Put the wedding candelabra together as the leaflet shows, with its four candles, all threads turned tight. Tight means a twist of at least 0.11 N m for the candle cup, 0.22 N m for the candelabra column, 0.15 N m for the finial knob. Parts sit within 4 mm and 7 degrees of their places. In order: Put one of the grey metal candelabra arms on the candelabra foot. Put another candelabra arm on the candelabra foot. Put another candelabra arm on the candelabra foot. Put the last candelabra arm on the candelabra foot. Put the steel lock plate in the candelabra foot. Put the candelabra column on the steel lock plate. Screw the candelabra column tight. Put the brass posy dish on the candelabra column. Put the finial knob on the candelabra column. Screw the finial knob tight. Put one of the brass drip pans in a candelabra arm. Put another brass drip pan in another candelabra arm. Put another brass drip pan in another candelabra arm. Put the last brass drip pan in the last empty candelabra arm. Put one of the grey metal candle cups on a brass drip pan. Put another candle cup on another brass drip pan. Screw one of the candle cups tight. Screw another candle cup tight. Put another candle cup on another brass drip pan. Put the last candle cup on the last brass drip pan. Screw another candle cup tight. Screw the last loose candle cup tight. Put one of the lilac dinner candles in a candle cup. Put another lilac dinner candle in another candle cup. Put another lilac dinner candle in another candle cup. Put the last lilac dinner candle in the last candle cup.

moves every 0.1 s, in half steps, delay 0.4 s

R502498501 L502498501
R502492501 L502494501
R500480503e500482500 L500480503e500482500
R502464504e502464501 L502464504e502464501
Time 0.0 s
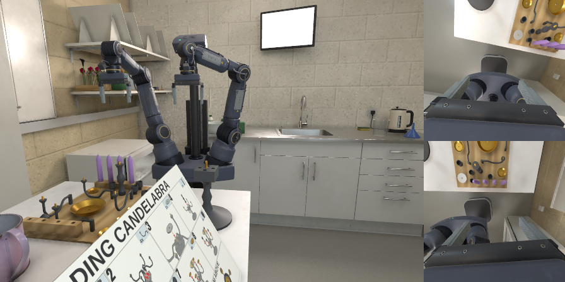C511 R391511537500600500400500507110e402477610 L474513533500600500400500507110e536476575

R502458504e502456501 L502458504e502456501
R503462502e502460501 L502464501e502460501
R502474501e502470501 L502474501e500470500
hold
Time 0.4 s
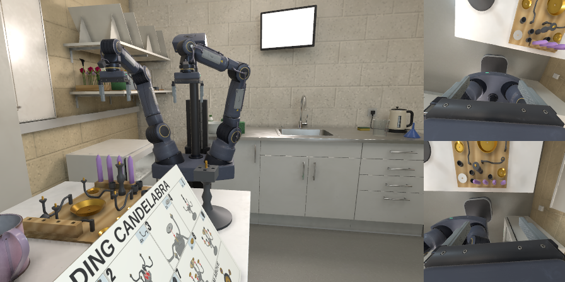C511 R391508537500600500400500507110e402476610 L474510533500600500400500507110e536475575

hold
hold
hold
hold
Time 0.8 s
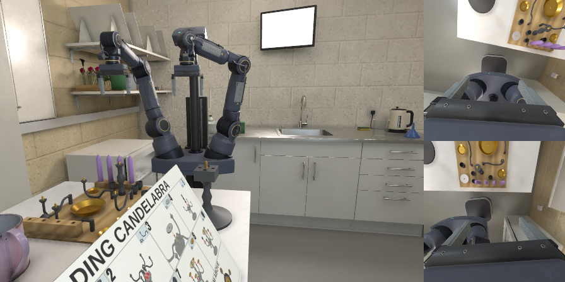C511 R391501537500600500400500507110e402467610 L474503533500600500400500507110e536466575

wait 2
R501506496500506500500
R502518487500514500460
R502538472503526500460
R503554458503538500460
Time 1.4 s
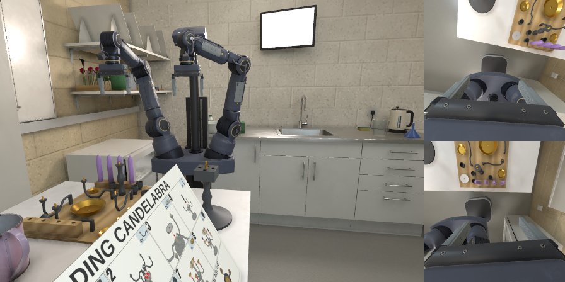C511 R391501537500600500400500507110e402467610 L474503533500600500400500507110e536466575

R501566447503546500500
R501574442504550498460
R503576439504552498460
R505576440502554497460
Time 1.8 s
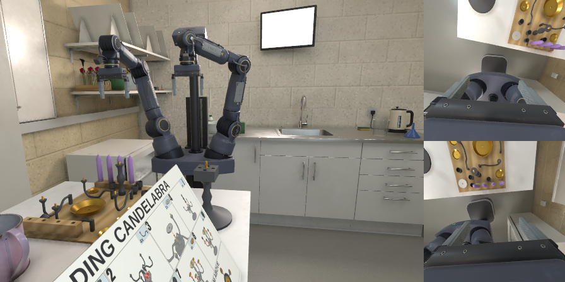C511 R391507532500600502402500521110e400468608 L474503533500600500400500507110e536466575

R503578439502556497460
R503578439502554497500
R505578437502554497500
R505578437501556496500
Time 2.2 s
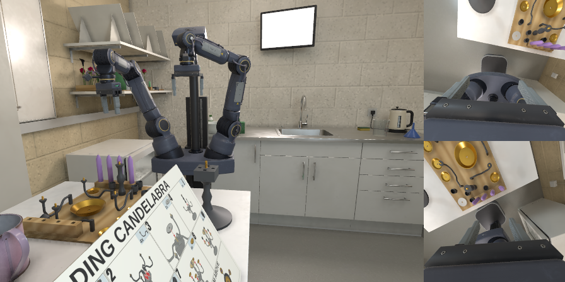C511 R391524519503600505417500556059e392470596 L474503533500600500400500507110e536466575

R503576439501554496500
R502576438501554496500
R503576436500554497500
R503574439500552497500e484538443
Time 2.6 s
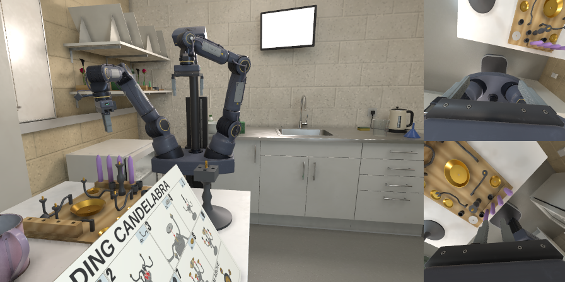C511 R392541505508600505447500585026e384476582 L474503533500600500400500507110e536466575

R502570441498550496500
R501558450498544496500
R501542464497532498500
R502522480498518499500
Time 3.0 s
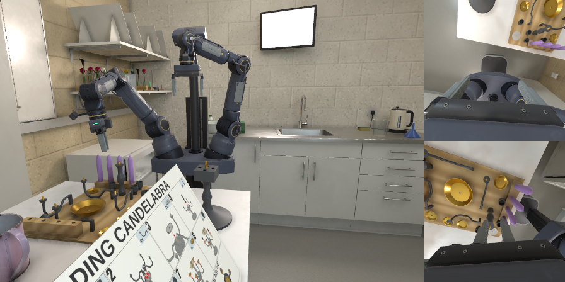C511 R393559491512599503485499599026e380483568 L474503533500600500400500507110e536466575

R500508493
hold
hold
hold
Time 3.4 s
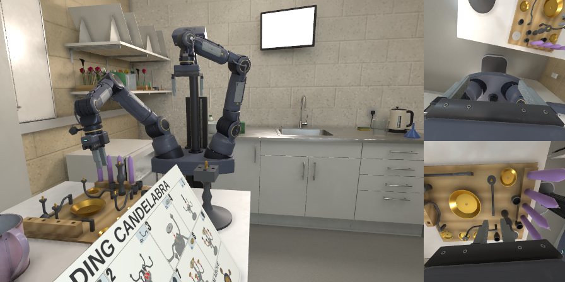C511 R393570481515599498513500599026e378490558 L474503533500600500400500507110e536466575

hold
hold
R503496502
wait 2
R502498504
hold
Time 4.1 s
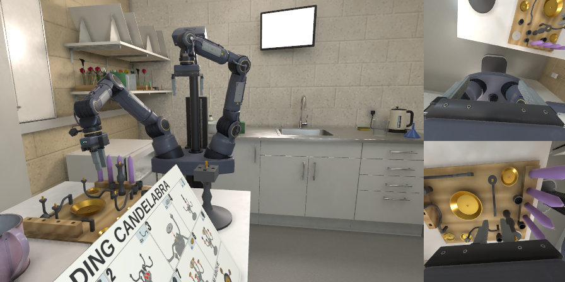C511 R393571480515599498515500599026e378490557 L474503533500600500400500507110e536466575

hold
hold
hold
hold
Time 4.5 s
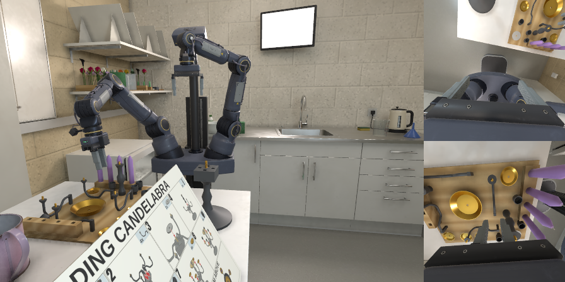C511 R393571481515599498515500599026e379490557 L474503533500600500400500507110e536466575

R502506501500502500500
R502516504500504500500
R502530504
R500542503498504499500
R500554503
R500556503
R503560502
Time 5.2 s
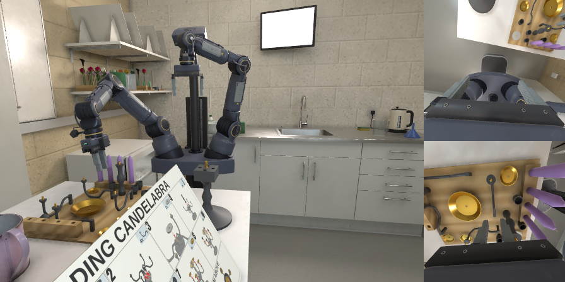C511 R393573481515599498516500599026e378490557 L474503533500600500400500507110e536466575

R502558501e489528480
R502554501e488528482
R500550503e491524482
R500536503499500502500e495518487
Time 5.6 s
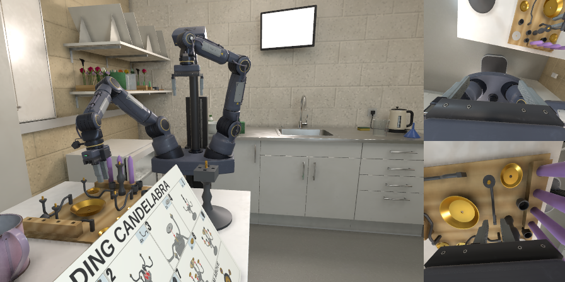C511 R393585481515599497518500598026e377494554 L474503533500600500400500507110e536466575

R502522501
hold
hold
R503498502500500500474
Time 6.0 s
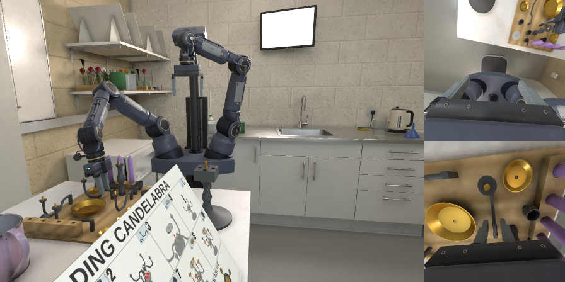C511 R393597481515599497518500598026e375499550 L474503533500600500400500507110e536466575

hold
hold
hold
hold
hold
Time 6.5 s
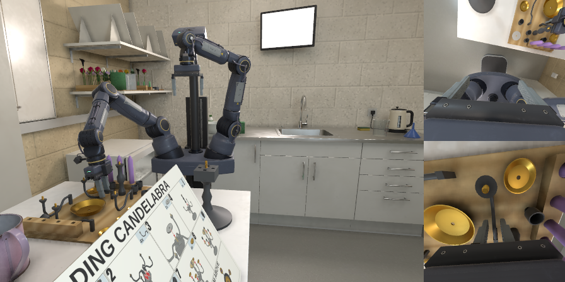C511 R393599481515599497518500598026e375500549 L474503533500600500400500507110e536466575

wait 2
R500486503 L513504502
R500472503 L529510501497500500460
R502454501499496502500 L555520502494500501460
R502438501500490503500 L575528501494500501460
R500420503502476504500 L592534498494500501500
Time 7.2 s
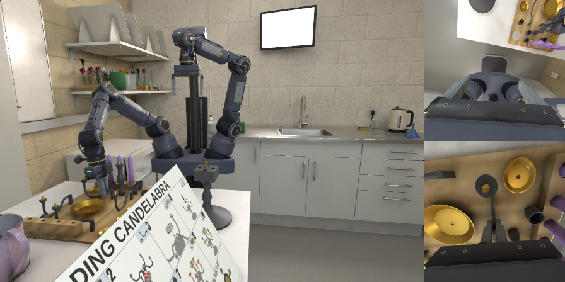C511 R393599481515599497518500598007e375501549 L474503533500600500400500507110e536466575

R500406503501462506500 L602540498493500500460
R503400507500454507500 L600540499492500501470
R505396513499452509500e510472524 L600538499492500501500
R511400527499454509500 L593536499493500500500
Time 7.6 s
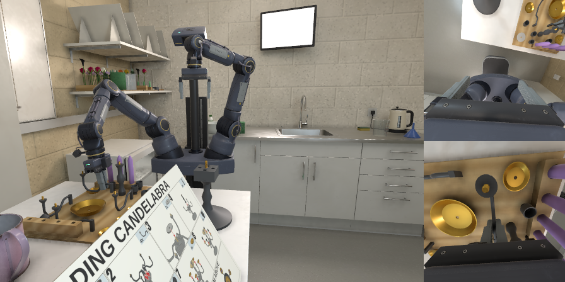C511 R393591481514599498514500599007e376497552 L484508533500600497400500507104e544467581

R514402539499452509500 L583534500494500498500
R523410550498452506500 L559522500496500499500
R529418559497452508500 L536512501496500499500
R531424568497452508500 L519506501
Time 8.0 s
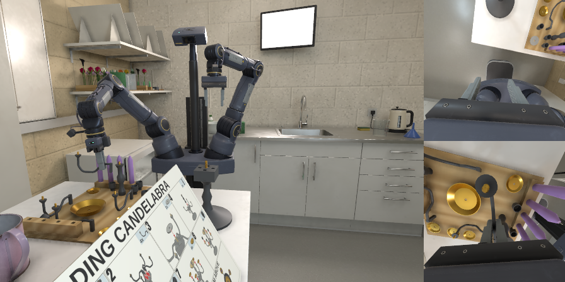C511 R393570482509600501482501598007e379490557 L506517532498600492400499507060e557471595

R535428573495452507500
R535432573497452505500
R535434576497452505500
R537438577495454504500
